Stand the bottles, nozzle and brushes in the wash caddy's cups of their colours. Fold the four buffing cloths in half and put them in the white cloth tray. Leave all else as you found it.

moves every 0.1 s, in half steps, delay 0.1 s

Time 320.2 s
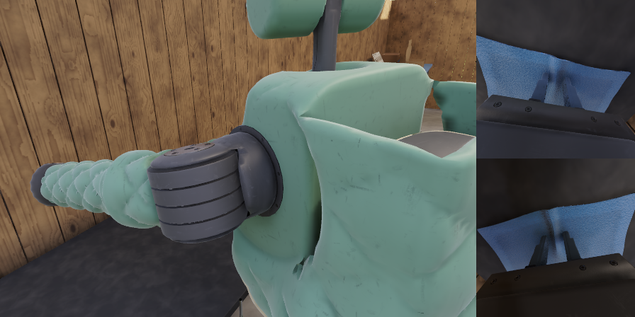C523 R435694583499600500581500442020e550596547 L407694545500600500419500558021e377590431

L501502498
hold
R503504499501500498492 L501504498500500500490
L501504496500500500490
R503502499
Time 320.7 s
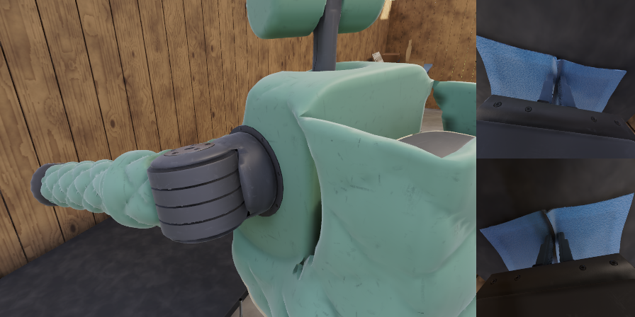C523 R435694583500600500581500442013e550596546 L407694546500600500419500558011e377590431

hold
R503502499500500500494 L501502496500500500494
R503502499500500500494 L501504498500500500494
hold
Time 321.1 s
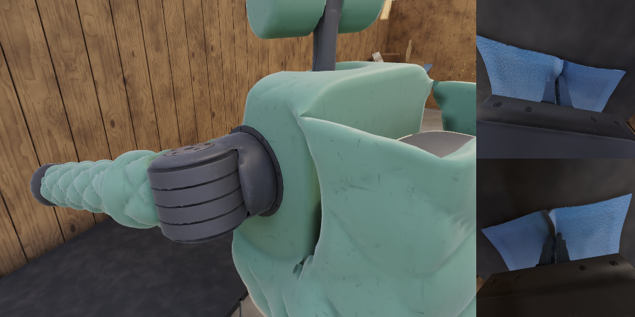C523 R435694583500600499582500442005e549596546 L407694546500600500419500558004e377590431

L501502496
hold
L501504498500500500490
R503504497
hold
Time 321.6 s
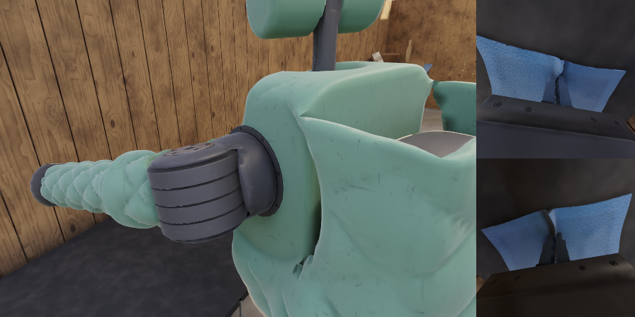C523 R435694583500600499582500442005e549596546 L407694546500600500419500558004e377590431

hold
R503502499
hold
R503504497
L501502496
hold
R503502497 L501504496
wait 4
R503504499
hold
hold
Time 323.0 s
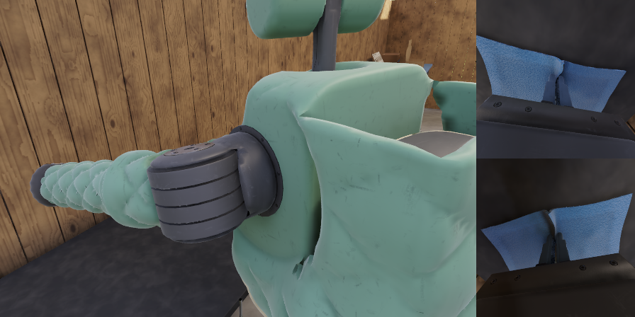C523 R435694583500600500582500442005e549596546 L407694545500600500419500558004e377590431

hold
R503502497
hold
hold
hold
R503504497
hold
hold
hold
R503502497
hold
hold
R503504497
hold
hold
hold
R503502497
hold
R503504499
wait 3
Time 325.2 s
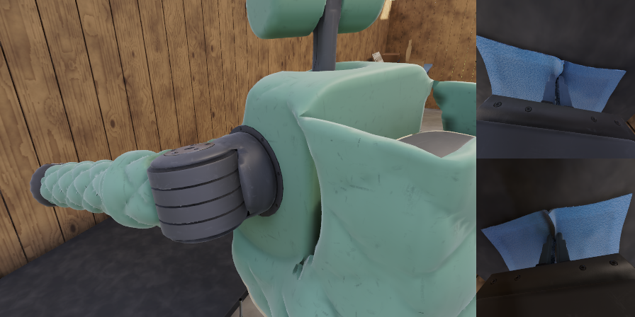C523 R435694583500600499582500442005e549596546 L407694545500600500419500558004e377590431

R503502497 L501506496
hold
L501504496
R503504497
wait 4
R503502499
hold
hold
R503496497502502501500 L501496496
R503490497 L501490496
R503480499 L501480496
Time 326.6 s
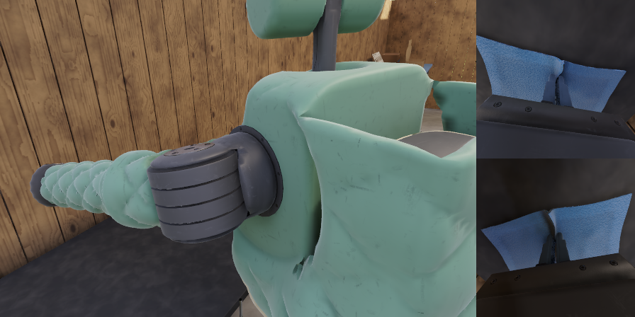C523 R435693583500600500581500442005e550596547 L407693545500600500419500558004e377590431

R503468499 L501470496
R501456496 L501458498
R501452496 L501452498
R501446498 L501446496
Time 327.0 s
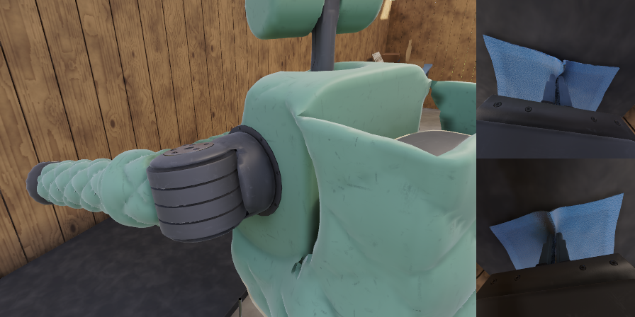C523 R435688583500600500581500441005e552593548 L407688546500600500419500558004e376588430

R503440499e485480501 L501440496e499478508
R500432500500502500500e486474503 L499432497e501472509
R501424498e488472504 L500424500e501472509
R501422498e489476502 L501426498e501476509
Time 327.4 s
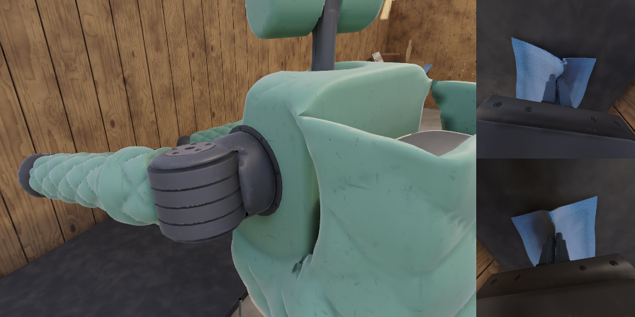C523 R435677583500600500581500441005e554587550 L407676545500600500419500558004e373581429

R501422498e489476502 L501422498e502474507
R501422498e487474501 L501422498e502474507
R501422496 L501422496e502474507
R505420491 L503422492500502500500e500474504
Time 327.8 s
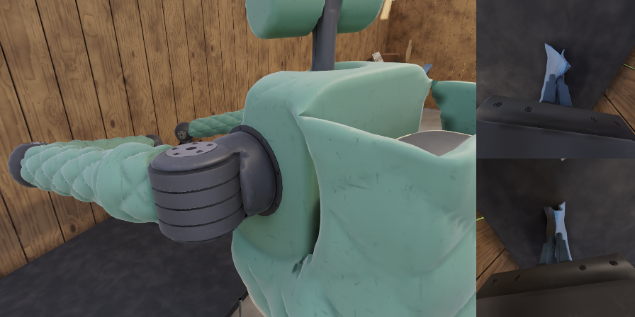C523 R435661583499600500580501441005e557579552 L407661545500600500419500558004e371573427

R507424486500502500500 L504422489e498474499
R513428477500506500500 L507428481500504500500e497474501
R517432470500508500500 L507432475500508500500
R521438461500508500500 L509438469498510499500
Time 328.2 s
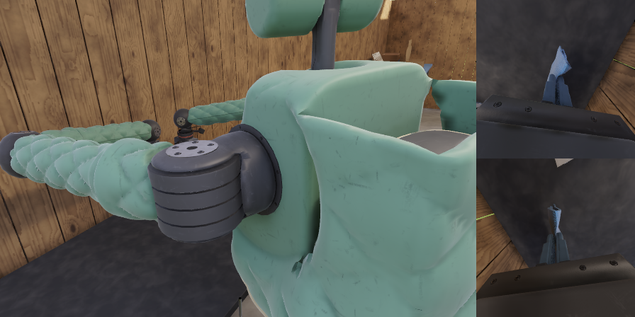C523 R436646581499600501579501439005e560572554 L408646544500600501420499560004e368565425

R523440455500510500500 L511442466498510499500
R528450447499512497500e512482502 L513452460500510500500
R529454445499512497500e516482502 L515454459500512500500
R530456443500514500500e518484502 L514456456500514500500
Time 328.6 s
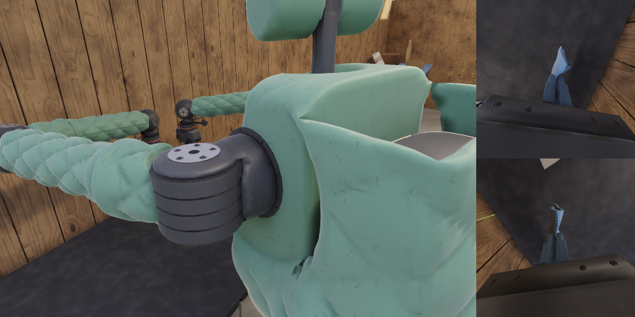C523 R441634572500600501575501434005e567567555 L410635537500600500424500565004e365559419

R530460443500514500500 L514458456500514500500
R532458443498512499500 L515456459500514500500
R530456443498512499500 L515456459498514499500
R530456443498514499500 L515460459498514499500
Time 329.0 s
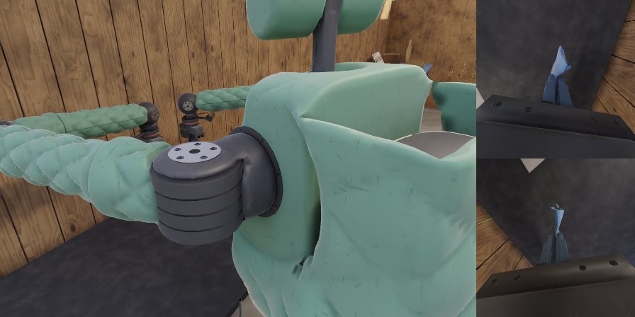C523 R447626560500600501568501427005e574563556 L413626528500600501431499572004e361555413

R530456443500514500500 L515458459500512500500
R528458442500512500500e508486503 L516456457500514500500e493484485
R529456440498512499500e507484498 L518454458500514500500e496478488
R528454442498514499500e508486501 L515456459498514499500
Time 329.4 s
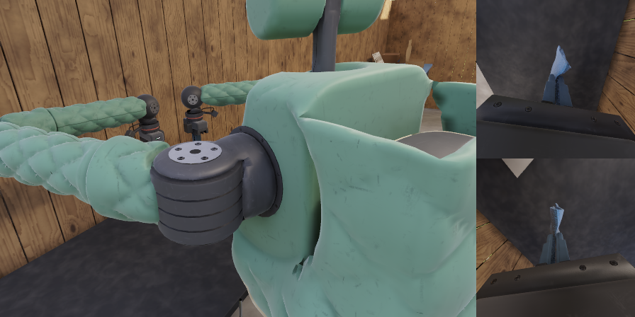C523 R453618549499600501561501421005e580559556 L416618520500600501438499579004e359551407

R530458443500514500500e506490500 L517458459498514499500e501496498
R528458442501512498500e504488500 L517456459500514500500e495490485
R528458442499512497500e506486500 L515458459500512500500
R525458445498512499500 L515458461500512500500
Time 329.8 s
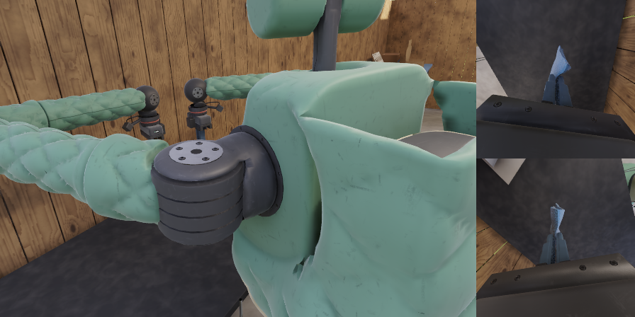C523 R459609537500600501554501416005e584555556 L420609512500600500446500584004e357546402

R525462450500512500500 L516464463498512499500
R521466454500510500500 L513466471500510500500
R518472462500508500500 L512472474500508500500
R516478470498506499500 L510476478500508500500
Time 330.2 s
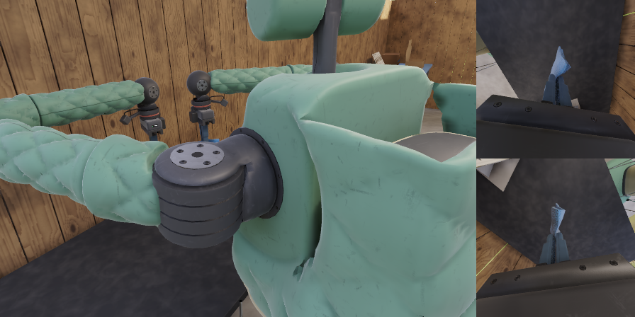C523 R464602527500600501547501412005e586551556 L422602505500600500452500588004e356543397

R514480473498506499500 L509480482
R510484478 L507484486500506500500
R507488486500504500500 L506488489
R505492491 L503492492
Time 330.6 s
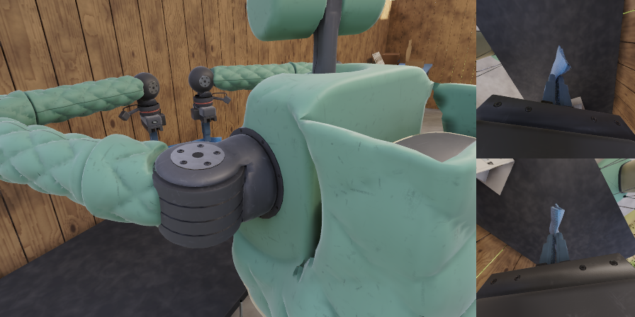C523 R466598522500600500543500410005e587550556 L424598502500600501456500590004e355542395

hold
hold
hold
hold
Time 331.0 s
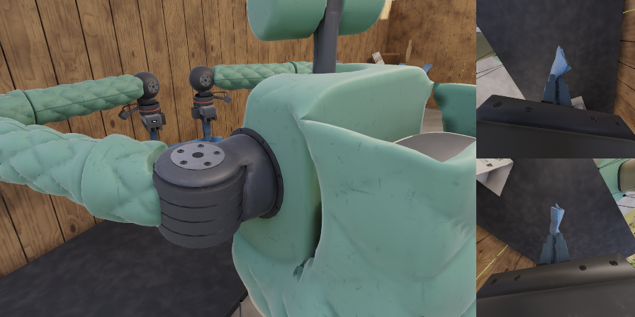C523 R466597521500600500542500409005e588550556 L424597501500600501457500590004e355542395

hold
L503498497
R503496497
hold
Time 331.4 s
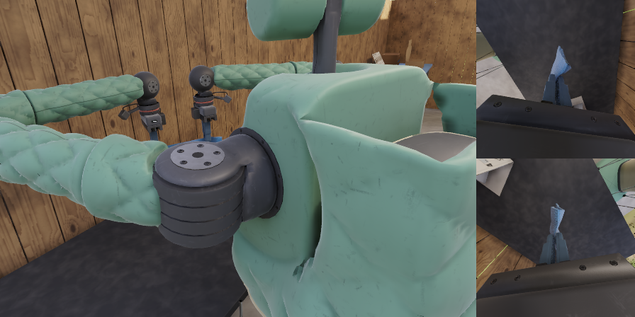C523 R466597521500600500542500409005e588550556 L424597501500600501457500590004e355542395

hold
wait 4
B500499500
B500496501
L503496497499502502500 B500493502
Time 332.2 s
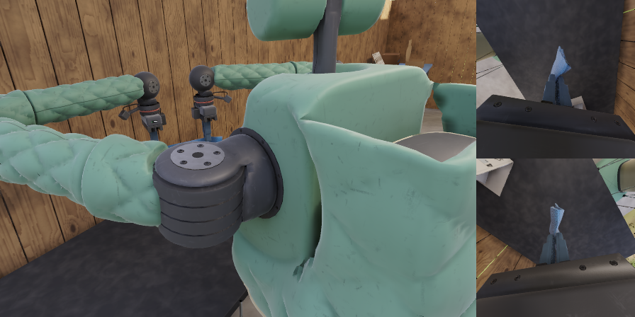C523 R467597521500600500542500409005e588550556 L424597501500600501457500590004e355542395

R504498500 B500491503
B501488503
B501485503
B501483504
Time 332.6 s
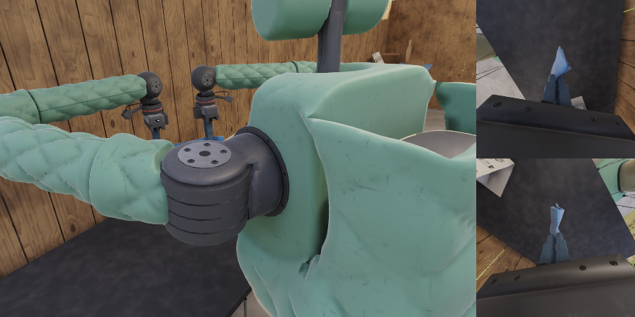C523 R468597522500600500543500410005e589550558 L426597502500600500457500590004e358541396

B501481505
B501477505
B501474506
B501472507
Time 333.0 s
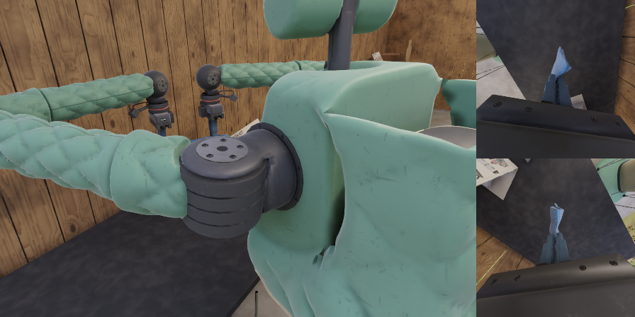C523 R473597526500600500544500410005e593550564 L431597505500600500455500590004e364541399

B501470507
B501468507
B502465508
B502463509
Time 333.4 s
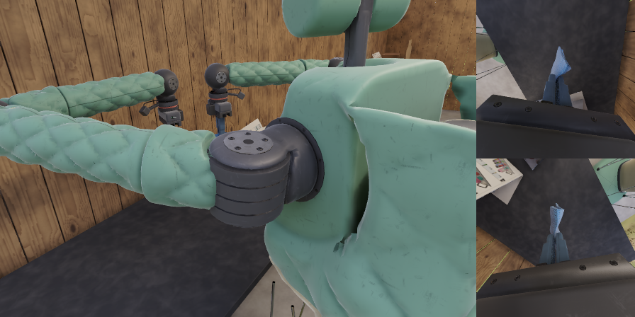C523 R480597532500600500546500411005e599550572 L438597510500600500454500589004e373541402

B502462510
B502459510
B502456510
L503496499500500500500 B502454511
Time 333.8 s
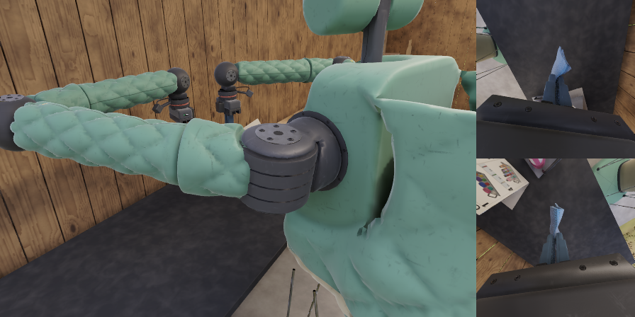C523 R488597540500600500548500412005e606550583 L447597517500600500451500587004e385541407

B502453512
B502450512
L503498499 B502448512
B503447513
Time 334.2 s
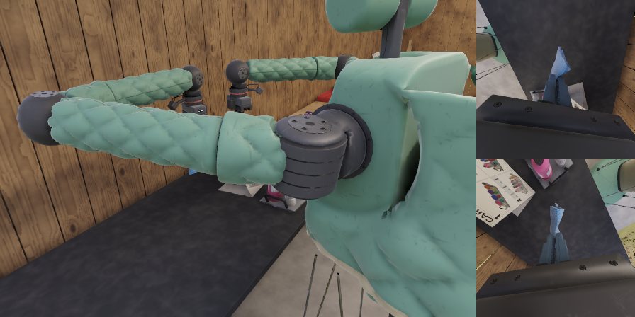C523 R498597550500600500551500414005e615550597 L458597526500600500448500586004e400541414

B503445513
B503443514
B502443514
B503440514
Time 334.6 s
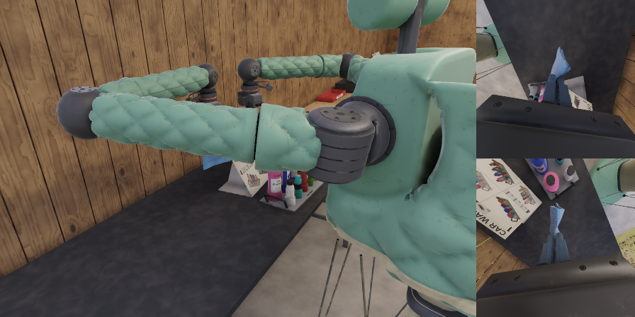C523 R509597562500600500554500416005e624550613 L470597536500600500445500584004e416542422

B503438514
B503437515
B503437515
B503437515
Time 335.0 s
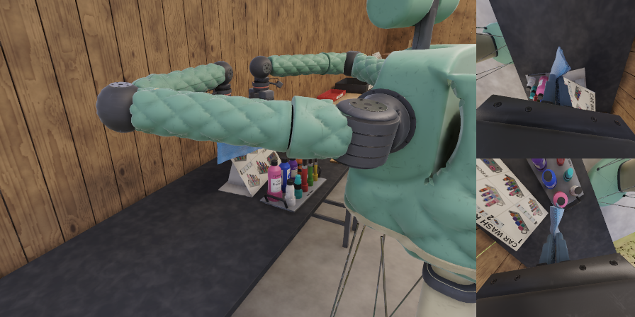C523 R521597576500600500558500418005e634550632 L483597548500600500442500581004e434542432

B503434516
L501498498500498500500 B504433517
B504434516
B503433516
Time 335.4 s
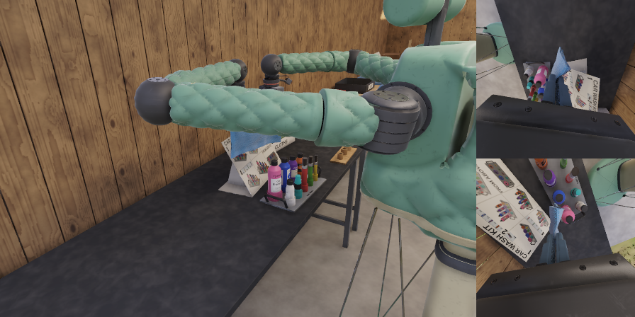C523 R533597591500600500561500421005e643550652 L496597562500600500438500579004e453542444

B503431516
B504432516
B504430517
B504432517
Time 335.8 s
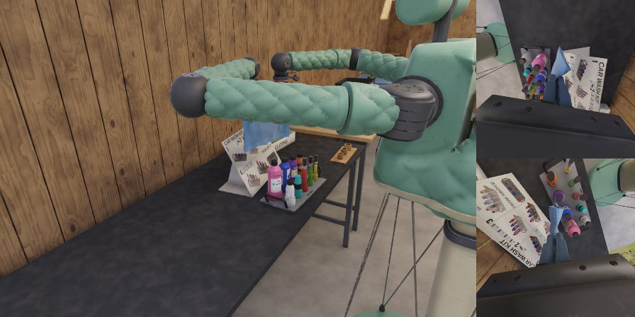C523 R545597608500600500565500424005e652550674 L510597577500600500434500575004e472542457

B503431516
B503431516
B504430517
B504431517
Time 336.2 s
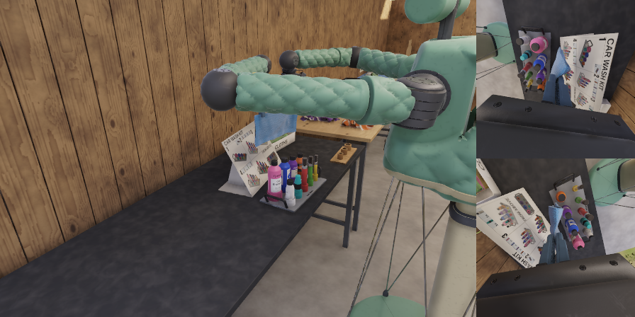C523 R556597626500600500569500427005e660550697 L523598593500600500431500572004e490542471

B503431517
B503431517
L503496497 B504431517
B504432516
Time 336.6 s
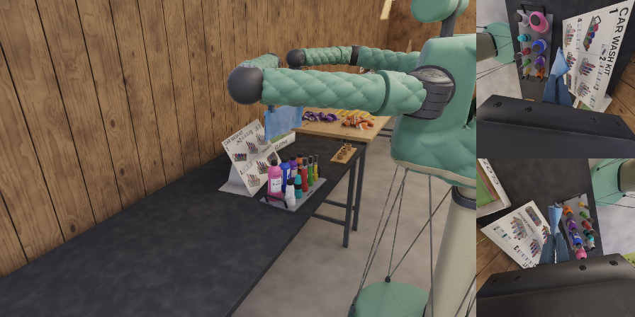C523 R567597643500600500572500431005e667550720 L534597610500600500427500569004e508542486

B504432516
B503432516
B503435516
B503435516
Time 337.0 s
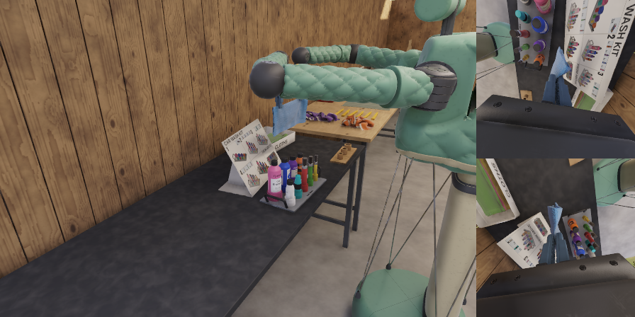C523 R576597662500600500575500434005e672550743 L545597627500600500424500565004e525542502

B503435515
B503437515
B504438515
B503439515
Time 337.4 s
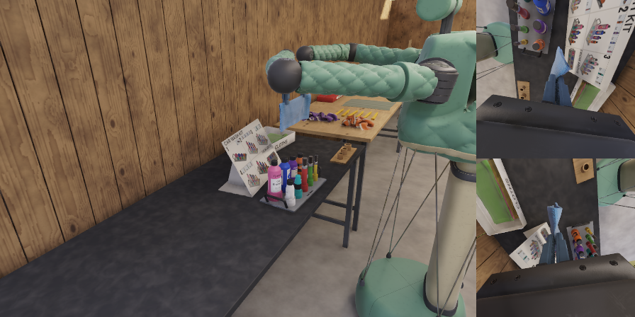C523 R584597679500600500578500437005e677550764 L555597643500600500421500562004e540542517

B503441514
B503443514
B503444513
B502444513
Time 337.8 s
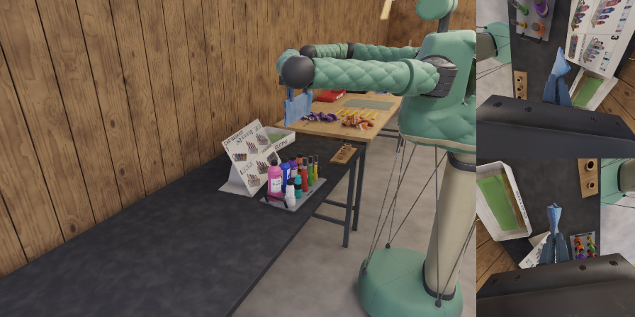C523 R591597696500600500581500441005e680550785 L563597658500600500419500558004e553541532

B502448512
B503449513
B503451512
B502453511
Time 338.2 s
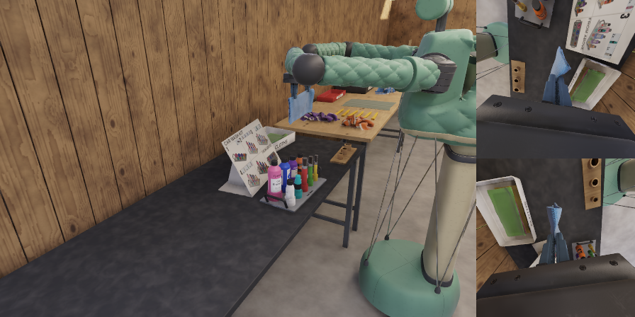C523 R596597711500600500583500444005e682550803 L571597672500600500417500555004e565542546

B502455511
B502457511
B502459510
B502461509
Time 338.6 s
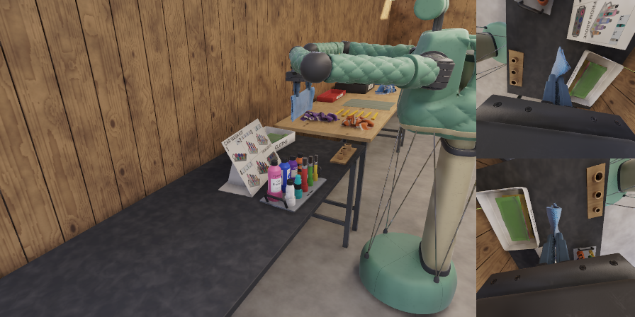C523 R600597724500600500584500447005e683550819 L576597684500600500415500553004e575541558

B502464509
B501466508
B501468508
B501470507
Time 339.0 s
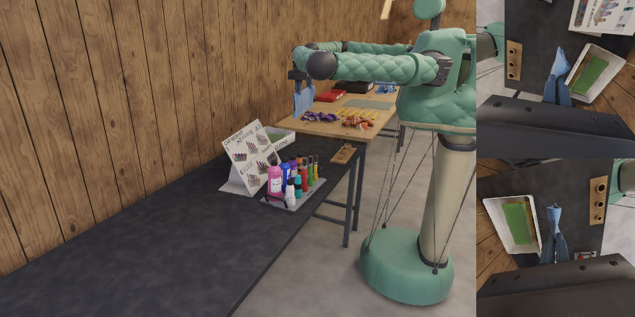C523 R603597735500600500586500449005e684550832 L580597695500600500414500550004e582542568

B501473507
B501476506
B501478505
B501480504
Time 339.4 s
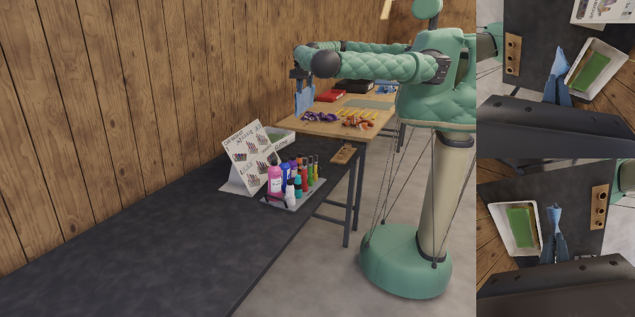C523 R606597743500600500587500450005e684550841 L583597702500600500413500549004e587541575

B501484504
B501486504
B500488503
B500491502
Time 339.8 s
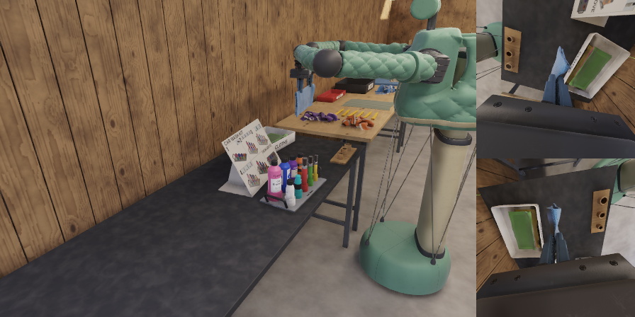C523 R607597748500600500587500451005e684550847 L585597707500600500412500548004e591542580

B500494501
B500496501
hold
hold
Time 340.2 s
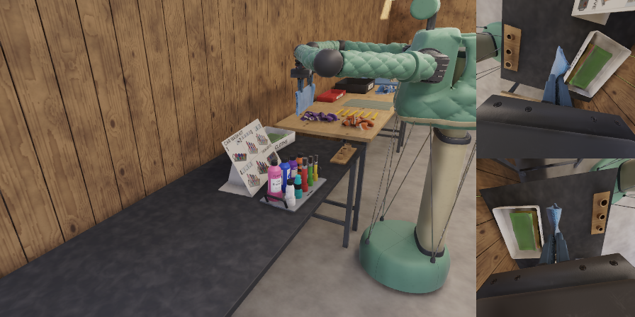C523 R608597750500600500588500452005e684550850 L585597709500600500412500547004e592541583

hold
hold
hold
hold
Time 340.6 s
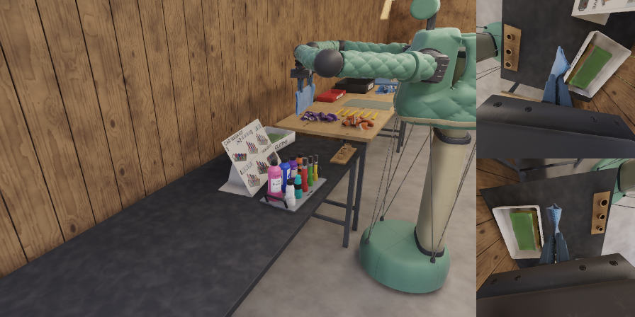C523 R607597750500600500588500452005e684550850 L585597709500600500412500547004e592542583

R493498504e492498496 L493498504501500502500e494498513
R482500509501502502500 L481500510501502502500
R469500515502502503500 L463500517502502503500
R458504520503504505500 L450506523502504503500
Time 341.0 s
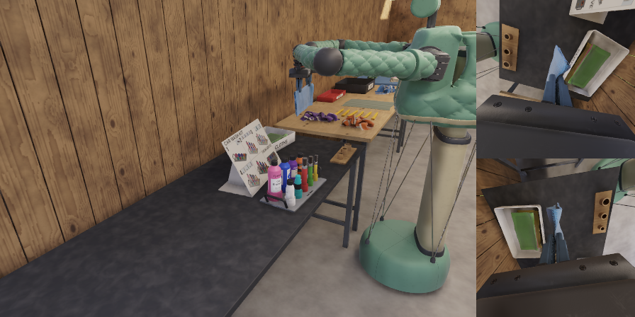C523 R605597751499600500587501451005e684548850 L583598710499600500412499548004e592540583

R445502526503504505500 L437502532503504505500
R439504531504506507500 L429504537503506508500e486510545
R435504533504506507500 L424502538504506509500e487506547
R433502532504506507500 L424502538505506508500e487512547
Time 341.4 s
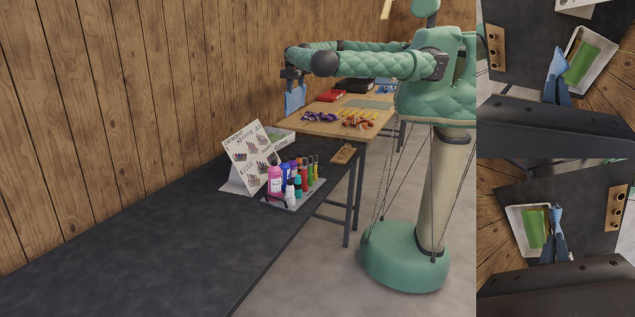C523 R593599757496600503585505448005e682549848 L568599717496600502414495551004e590542589

R433504532504506507500 L424504538505506508500e487518549
R433504532505506508500 L424504538505506508500e487516554
R433508532505506508500 L423506539505506508500e489516555
R433510532505506508500 L423510539505508508500e490518557
